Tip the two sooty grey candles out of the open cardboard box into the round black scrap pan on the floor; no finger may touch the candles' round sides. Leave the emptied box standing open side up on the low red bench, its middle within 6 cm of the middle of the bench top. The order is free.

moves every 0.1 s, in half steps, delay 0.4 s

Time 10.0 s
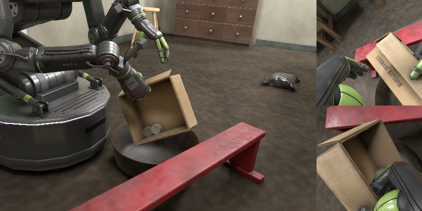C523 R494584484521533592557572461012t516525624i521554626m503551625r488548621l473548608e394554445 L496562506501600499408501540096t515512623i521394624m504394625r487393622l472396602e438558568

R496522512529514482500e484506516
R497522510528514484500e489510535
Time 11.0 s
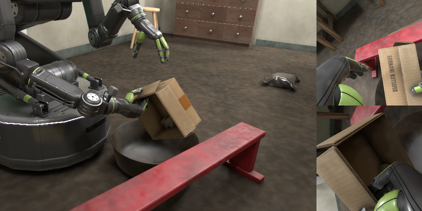C523 R494594490545470584574566484011t515525624i521553626m503551625r488548621l473548608e386559463 L496562506501600499408501540096t515512623i521394624m504394625r487393622l472396602e438558568

R500500500
hold
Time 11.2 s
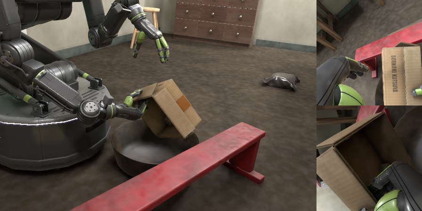C523 R494595491547460579578561485011t515525624i521553626m503551625r488548621l473548608e390558469 L496562506501600499408501540096t515512623i521394624m504394625r487393622l472396602e438558568

hold
hold
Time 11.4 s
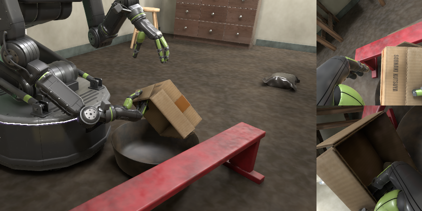C523 R494596491547453575580558486011t514525624i521553626m503551625r488548621l473548608e394557470 L496562506501600499408501540096t515512623i521394624m504394625r487393622l472396602e438557568

hold
hold
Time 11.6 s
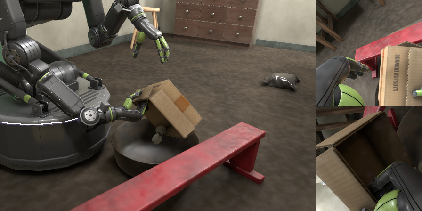C523 R494596491547452574581558486011t514525624i521553626m503551625r488548622l473548608e395557470 L496562506501600499408501540096t515512623i521394624m504394625r487393622l472396602e438557568

Ri497474487m502494498r500498499
hold
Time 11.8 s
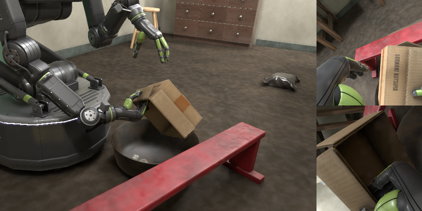C523 R494596491547453574580558486011t514525624i521553626m503551625r488548622l473548608e395557470 L496562506501600499408501540096t515512623i521394624m504394625r487393622l472396602e438557568

R500500500
hold
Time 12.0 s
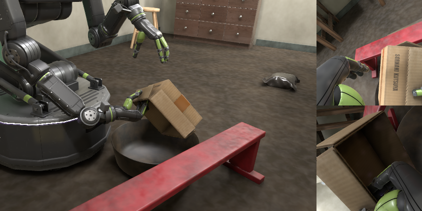C523 R494596491547453574580558486011t514525624i521553626m503551625r488548622l473548608e395557470 L496562506501600499408501540096t515512623i521394624m504394625r487393622l472396602e438557568

hold
hold
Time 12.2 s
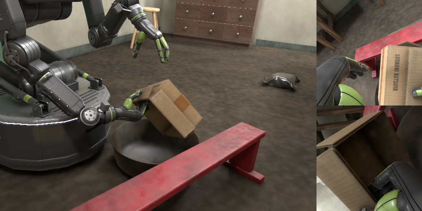C523 R494596491547453575580558486011t514525624i521552626m504551625r488549622l473548608e395557470 L496562506501600499408501540096t515512623i521394624m504394625r487393622l472396602e438557568

Rt503537485i497475487r501496498
hold
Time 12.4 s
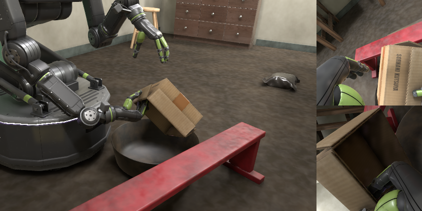C523 R494596491547453575580558486011t513525624i522552626m505551626r487550622l473548608e395557470 L496562506501600499408501540096t515512623i521394624m504394625r487393622l472396602e438557568

hold
hold
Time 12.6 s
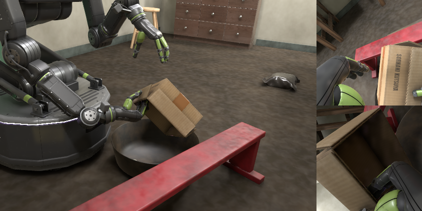C523 R494596491547453575580558486011t513525624i522552626m505551626r487550622l473548608e395557470 L496562506501600499408501540096t515512623i521394624m504394625r487393622l472396602e438557568

R500494498493500505500
R499488496484498512500e451510475
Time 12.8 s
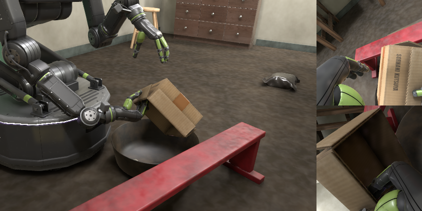C523 R494596491547453575580558486011t514525624i521552626m505551626r488550622l473548608e395557470 L496562506501600499408501540096t515512623i521394624m504394625r487393622l472396602e438557568

R497484496479498519500e439508456
R498480498477498523500e445502440
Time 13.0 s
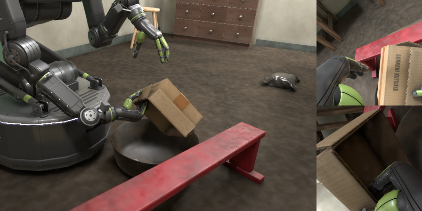C523 R494596491547453575580558486011t514525624i521552626m505551626r488549622l473548608e395557470 L496562506501600499408501540096t515512623i521394624m504394625r487393622l472396602e438557568

R500478498473498525500e462494422
R501478496473498523500t504537485r500497499e483482401
